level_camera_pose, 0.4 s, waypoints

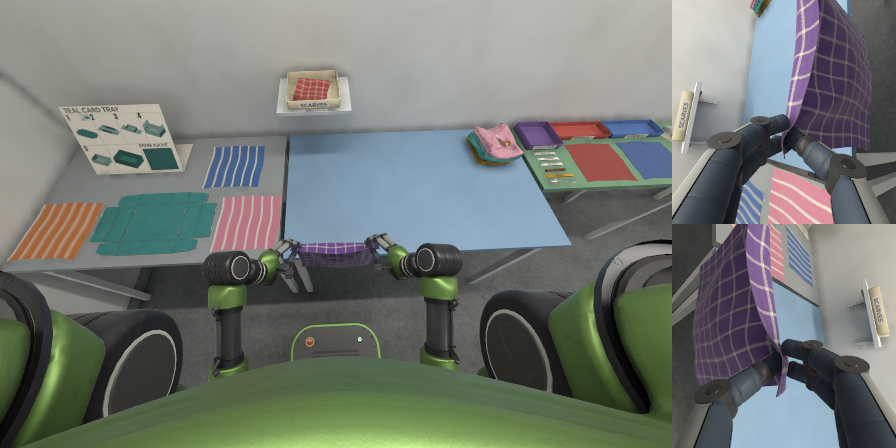R 108 665 291, -53 50 68, -2 -82 58, 0, tips 0 -6 143, 12 6 145, -12 7 145. L -124 665 280, 49 49 72, 2 82 -58, 0, tips 0 7 147, 12 -4 147, -12 -5 148. Base. Camera 1673, 0 88 48, 100 0 0
R527666323447550568498418558000t500500500i500500500m500500500 L469666320549549572502582442000t500500500i500500500m500500500 B500500500

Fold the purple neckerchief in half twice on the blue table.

R527670325447551567498419559001t500501499i500498499 L469670322549551571502581441000t500490496i500506497m500508497
